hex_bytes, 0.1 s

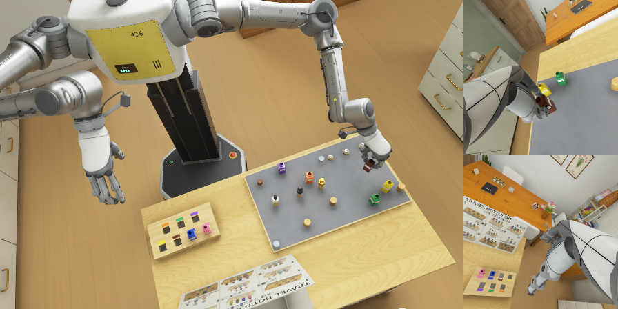R -374 706 370, 0 100 0, 5 0 -100, 104, tips 9 -10 133, 25 112 135, 7 113 135, -11 113 131. L 366 1132 586, 0 100 0, -68 1 73, 10, tips 15 -31 134, 16 -68 136, 7 -47 70, -11 -45 61. Base. Camera 1253, -11 86 50, 99 13 0

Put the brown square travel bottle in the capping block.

8008008008008008000008008008008008008008008008008008008008E986B7877F67FF823FFF8008008008008008008008008008007EB7F5800800800
